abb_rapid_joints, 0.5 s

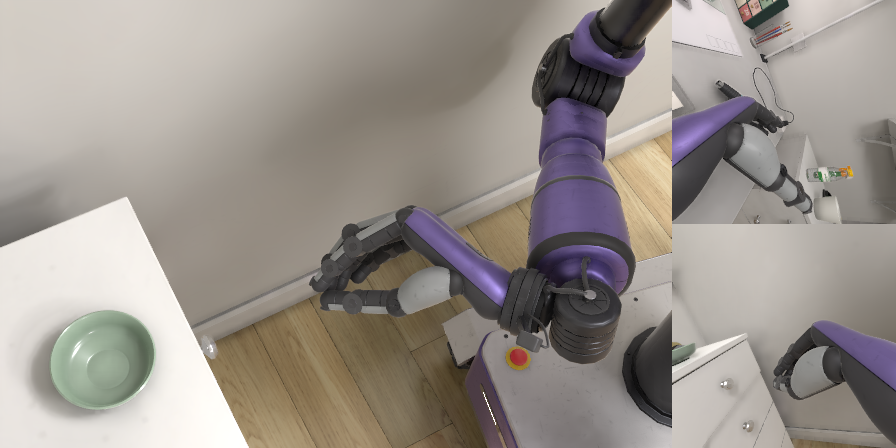R joints 17 8 -62 106 -68 -108 137, 656 -143 56, 88 -9 -46, 5 -96 28, 0, tips 27 70 218, 37 95 220, 7 94 219, -22 92 213, -48 96 191. L joints -10 14 52 113 87 -58 55, 595 701 227, 71 -69 12, -68 -63 37, 168, tips 26 18 216, 37 -182 218, 7 -183 219, -22 -184 213, -49 -181 180. Torso joints 398. Camera 852 359 1199, -18 -46 -87, -96 29 4
T_ROB_R: MoveAbsJ [16.5,7.6,-62.0,106.2,-68.4,-108.5,137.2], vmax, fine, tool0;
T_ROB_R: g_MoveTo 0.0;
T_ROB_R: Set_thumb [26.6,69.6,217.6];
T_ROB_R: Set_index [37.0,94.6,219.9];
T_ROB_R: Set_middle [7.2,93.7,219.4];
T_ROB_R: Set_ring [-21.7,92.5,213.0];
T_ROB_R: Set_little [-48.2,95.6,191.0];
T_ROB_L: MoveAbsJ [-9.8,14.4,52.0,113.4,87.3,-58.4,55.0], vmax, fine, tool0;
T_ROB_L: g_MoveTo 168.0;
T_ROB_L: Set_thumb [26.2,18.5,216.2];
T_ROB_L: Set_index [36.9,-182.3,218.3];
T_ROB_L: Set_middle [7.0,-182.9,219.3];
T_ROB_L: Set_ring [-21.9,-184.0,212.7];
T_ROB_L: Set_little [-49.1,-180.7,180.0];
Set_torso [397.9];

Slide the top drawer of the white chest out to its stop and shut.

T_ROB_R: MoveAbsJ [13.8,5.5,-57.3,106.9,-68.0,-104.2,139.4], vmax, fine, tool0;
T_ROB_R: g_MoveTo 42.2;
T_ROB_R: Set_thumb [26.6,46.2,217.6];
T_ROB_R: Set_index [37.0,116.5,219.7];
T_ROB_R: Set_middle [7.2,117.2,219.2];
T_ROB_R: Set_ring [-21.0,111.2,211.9];
T_ROB_R: Set_little [-47.5,115.6,191.4];
T_ROB_L: MoveAbsJ [-9.7,14.3,51.9,113.3,87.2,-58.4,55.0], vmax, fine, tool0;
